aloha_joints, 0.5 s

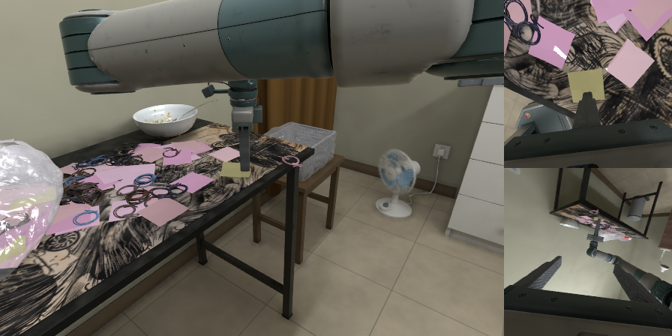R joints 29 44 -25 115 119 -52 123, 545 -99 984, 13 99 -7, -99 12 -6, 128. L joints 76 62 -89 105 -99 81 125, 558 400 766, 0 1 -100, 99 -14 0, 0. Torso joints 623. Camera -175 457 1136, 89 -9 -46, -11 -99 -2
[1.333, 1.086, -1.555, 1.833, -1.734, 1.416, 2.185, 0.00, 0.505, 0.771, -0.431, 2.004, 2.072, -0.906, 2.155, 1.00, 0.623]

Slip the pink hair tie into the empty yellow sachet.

[1.336, 1.075, -1.562, 1.851, -1.734, 1.417, 1.823, 0.00, 0.505, 0.771, -0.431, 2.004, 2.072, -0.906, 2.155, 1.00, 0.623]
